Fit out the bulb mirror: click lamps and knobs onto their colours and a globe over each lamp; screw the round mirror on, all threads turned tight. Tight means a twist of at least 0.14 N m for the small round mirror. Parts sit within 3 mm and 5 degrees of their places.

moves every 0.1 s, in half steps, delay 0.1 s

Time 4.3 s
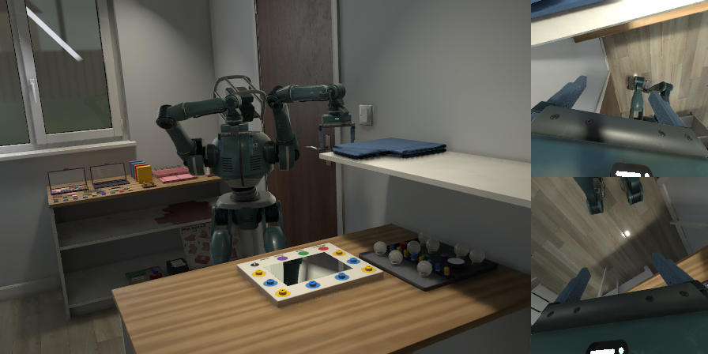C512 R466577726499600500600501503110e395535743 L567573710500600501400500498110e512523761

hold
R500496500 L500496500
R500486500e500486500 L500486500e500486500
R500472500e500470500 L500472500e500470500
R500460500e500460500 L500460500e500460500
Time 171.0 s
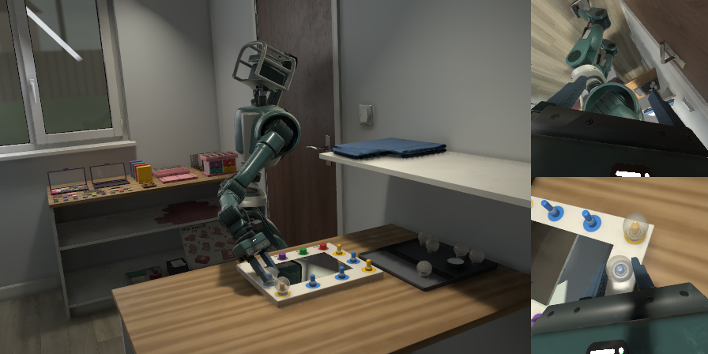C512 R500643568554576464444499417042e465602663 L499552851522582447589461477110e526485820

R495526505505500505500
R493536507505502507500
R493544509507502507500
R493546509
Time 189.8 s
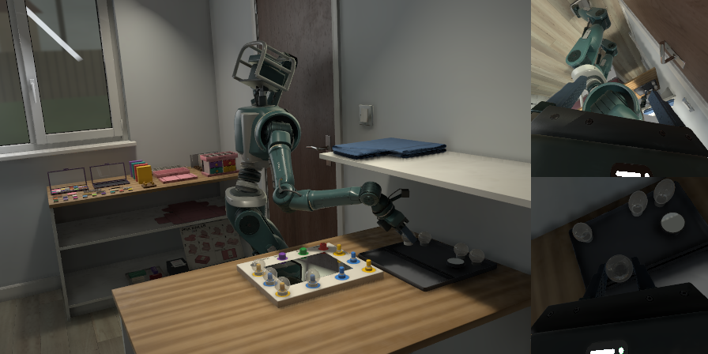C512 R611636617562577517527500404043e515604645 L499552851522582447589461477110e526486820

R390476474502490500500e431500504
R385482482502490500500
R384488494502490500500
R383494502500490502500
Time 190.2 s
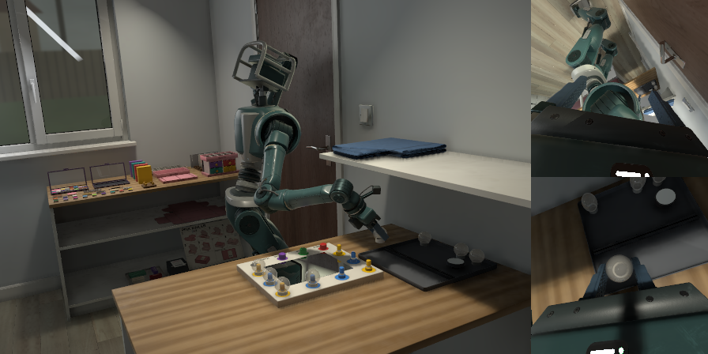C512 R586631612561576522534500406043e498604646 L499552851522582447589461477110e526486820

R380498507500490502500
R383500510502490500500e432506539
R385502512502490500500e438504540
R393504513502492500500e442500538
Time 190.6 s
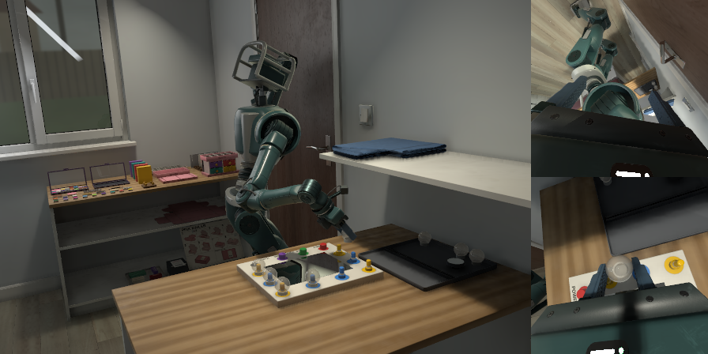C512 R560630613559577526541500409043e482605653 L499552851522582447589461477110e526485820

R426510510502494500500
R460516509
R485514504500498500500
R496506501
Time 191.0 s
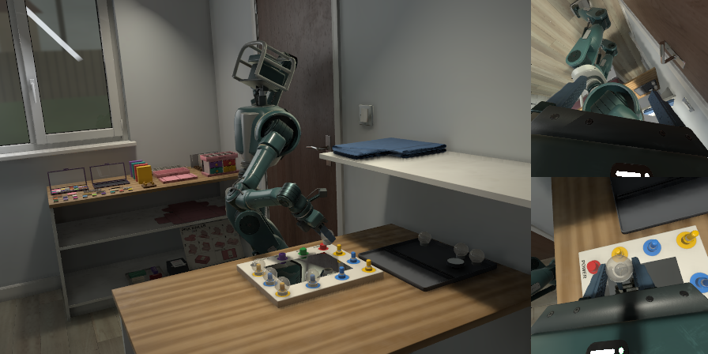C512 R546632616558577529544500410043e473605660 L499552851522582447589461477110e526485820

hold
hold
hold
R519502511
R538504519
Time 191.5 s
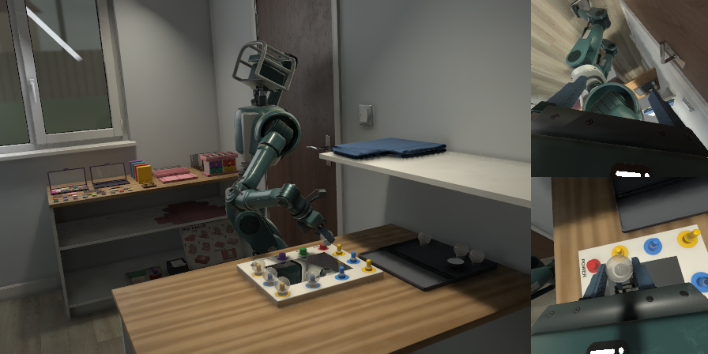C512 R546633616558577528544500410043e472605660 L499552851522582447589461477110e526485820

R549510525
R549518525
R530530516
R507536505
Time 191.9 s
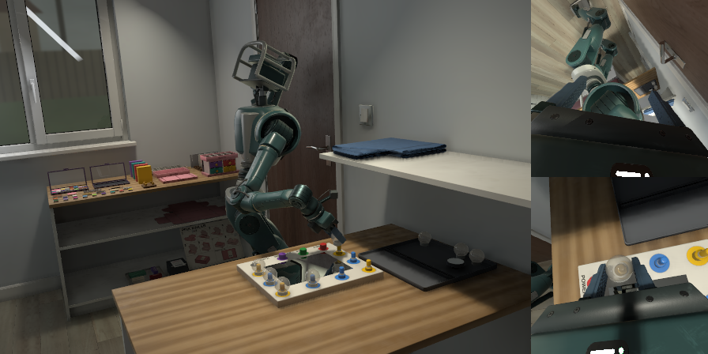C512 R557636621558577529545500410043e476608660 L499552851522582447589461477110e526485820

R498532500
R498520500
R500516500
R500518500
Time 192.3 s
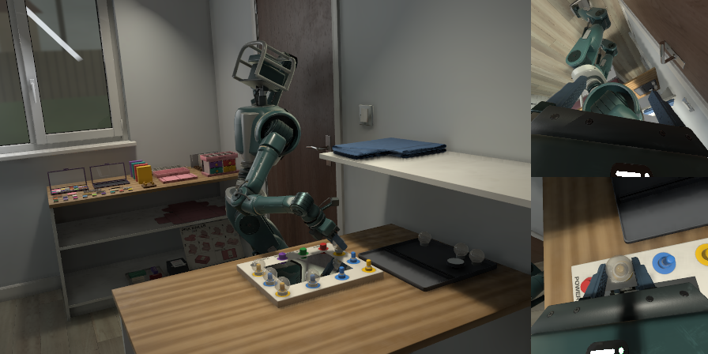C512 R557641621558576528544499410043e476609662 L499552851522581447589461477110e526485820

R498518502
hold
hold
R498514502499500504500
R495524503499500506500e503506505
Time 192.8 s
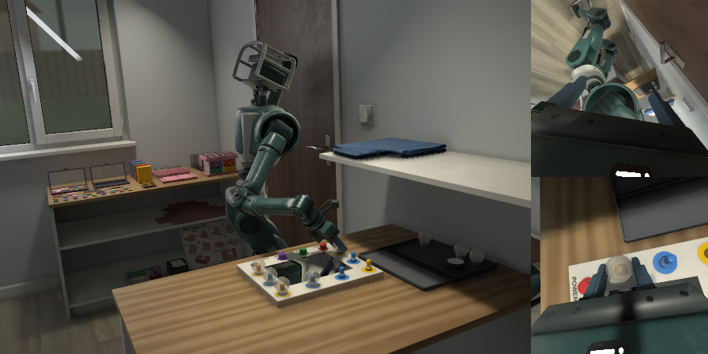C512 R557643621559576528544499410043e476610662 L499552851522581447589461477110e526485820

R495530503499500508500e503508506
R494538503
R493538505501500508500
R493538507
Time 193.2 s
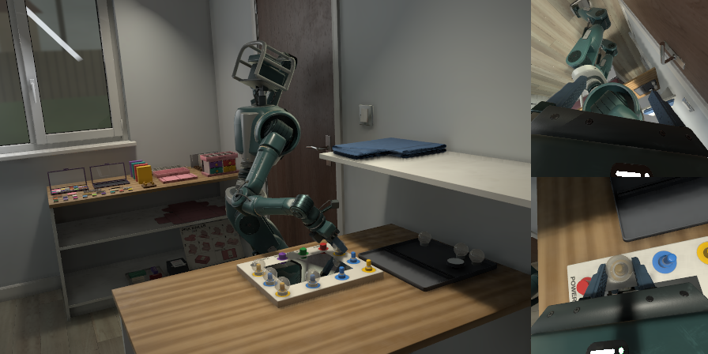C512 R557643621558577527544498410043e477611663 L499553852522581446589460477110e526485820

R493536507
hold
hold
R495522505503498506500
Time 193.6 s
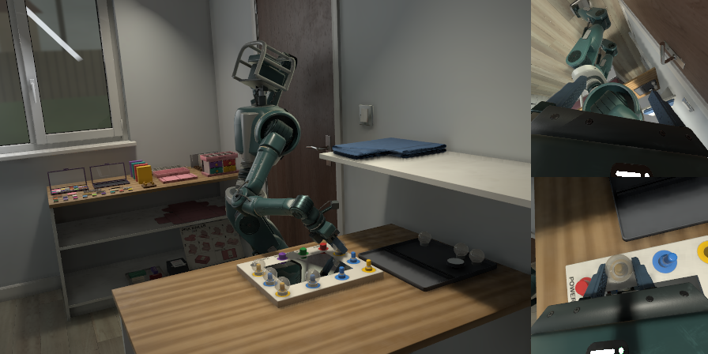C512 R557644621558577526543497410043e477611663 L499553852522581446589460477110e526485820

R497510504505498505500
R500504502
R500498502504498503500
R500496502
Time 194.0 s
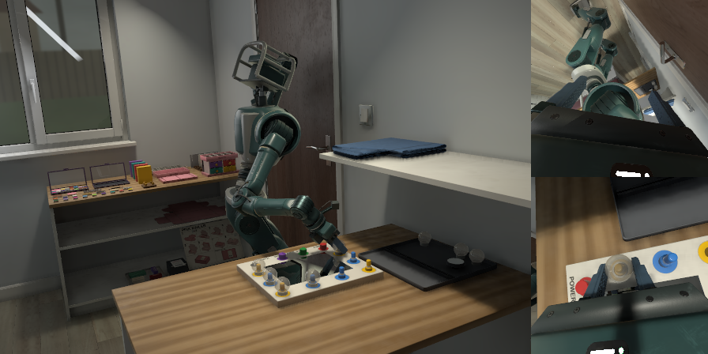C512 R557644621558577527544498410043e477611663 L499552851522581447589461477110e526486820

hold
hold
R500500500500500500500
hold
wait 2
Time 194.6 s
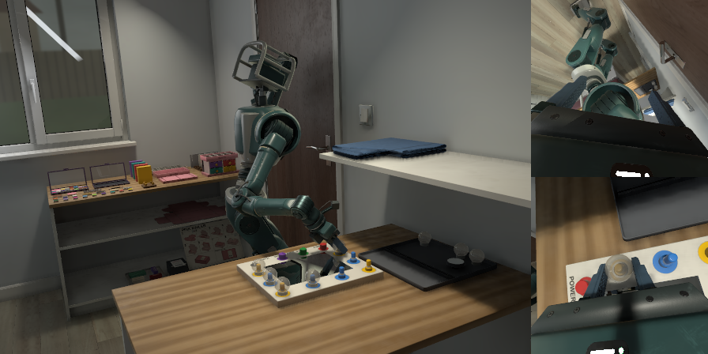C512 R557644621558577527544498410043e477611662 L499552851522582447589461477110e526485820

R500500500500500500511
hold
hold
R500500500
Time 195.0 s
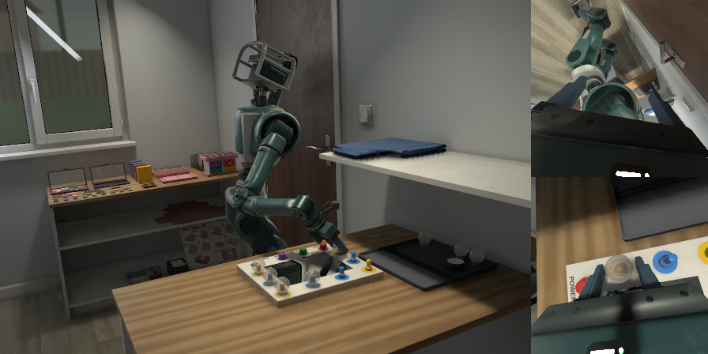C512 R557644621558577527544498410054e477611663 L499552851522582447589461477110e526485820

R500498500
R504482503504500501500
R510460503504502501500
R542460514502510500500
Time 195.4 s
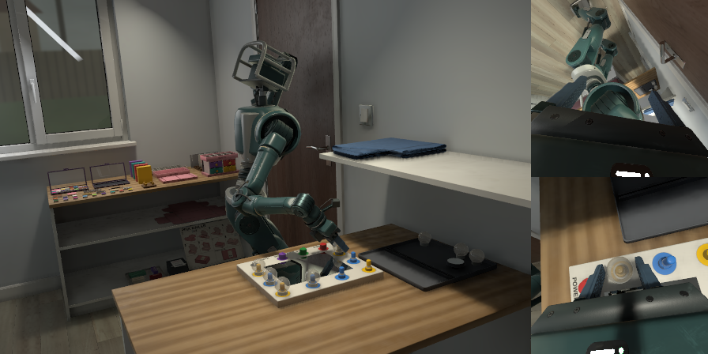C512 R558641621558577528544500410054e477610662 L499552851522582447589461477110e526485820

R583476530500518500500
R606488537500524500500e547524498
R614496540500526500500e557528500
R614500540500526500500e561524498
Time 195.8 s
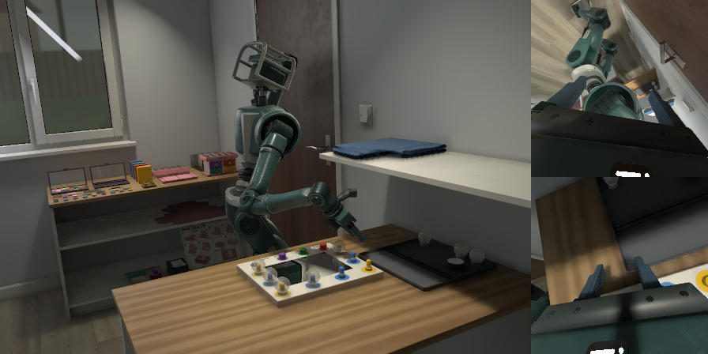C512 R576636628561577520530500405054e483612660 L499552851522582447589461477110e526485820

R614500540500526498500e567522497
R612500540498526498500e573520500
R614498540498526500500e582518504
R610498540500526500500
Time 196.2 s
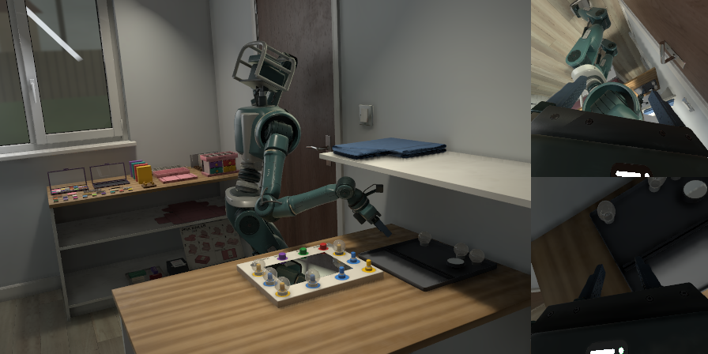C512 R601636637564577507511500401054e498617660 L499552851522582447589461477110e526486820

R604502537500526500500
R581508528500518498500
R550516517500510498500
R523516507
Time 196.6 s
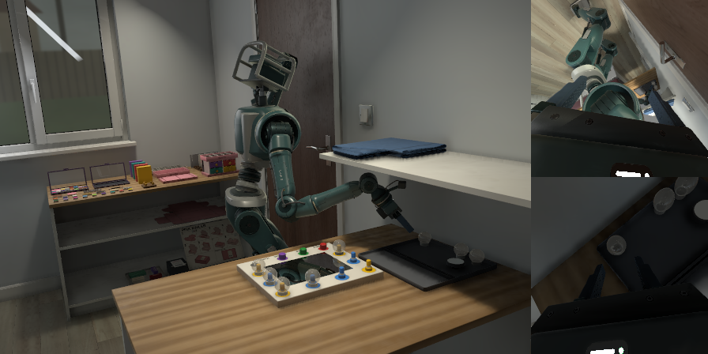C512 R622637644564577497495500400054e516619661 L499552851522582447589461477110e526485820

R508506503500502500500
R500502500
hold
hold
hold
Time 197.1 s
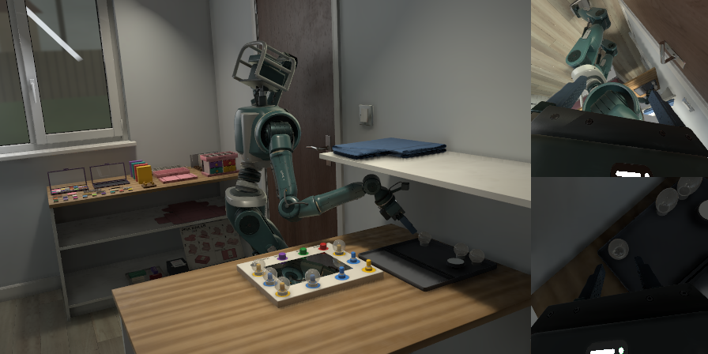C512 R623638644564577496493500400054e518620662 L499552851522582447589461477110e526486820

R514514498
R529528498
R539532497
R541532496e537500511
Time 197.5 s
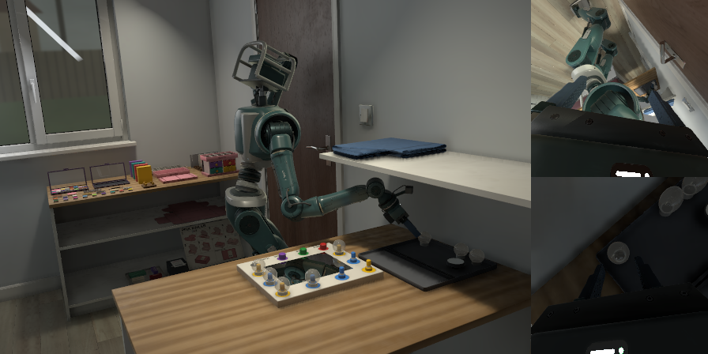C512 R628642644564577496494500400054e521619663 L499552851522582447589461477110e526486820

R537528495e535500511
R529522498
R514512500
R504504499
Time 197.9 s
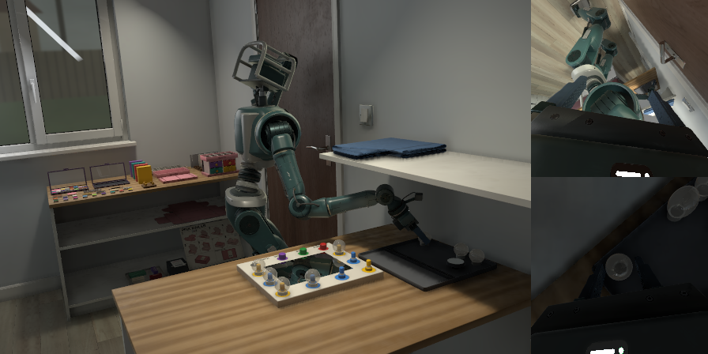C512 R635648643564577496494500400054e528619665 L499552851522581447589461477110e526486820

hold
hold
R500500500500500500476
hold
hold
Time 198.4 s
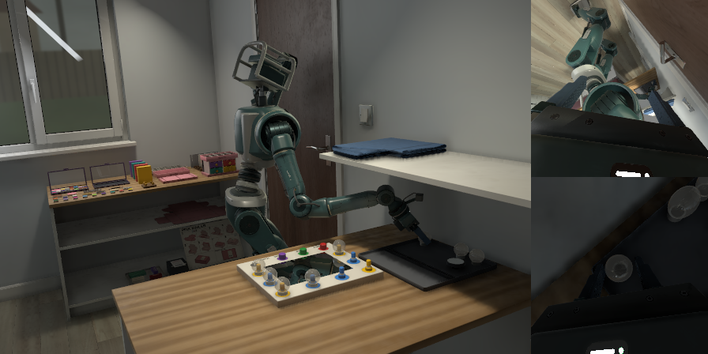C512 R635648643564577496494500400050e529619665 L499552851522582447589461477110e526486820

hold
hold
hold
R494482497
R486464488
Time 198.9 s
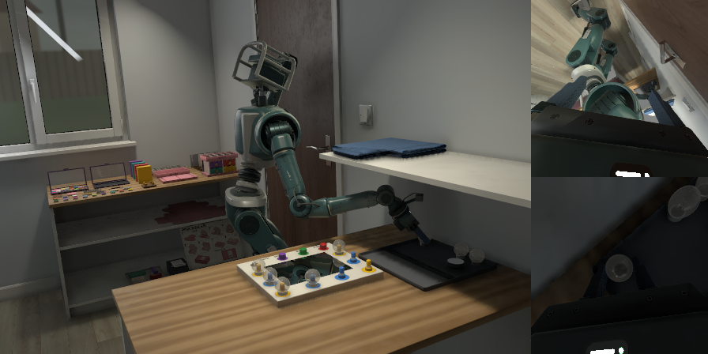C512 R635648643564577496494500400043e529619665 L499552851522582447589461477110e526486820

R456468466
R427480443e443496476
R415482431e432494478
R409482429e430490478
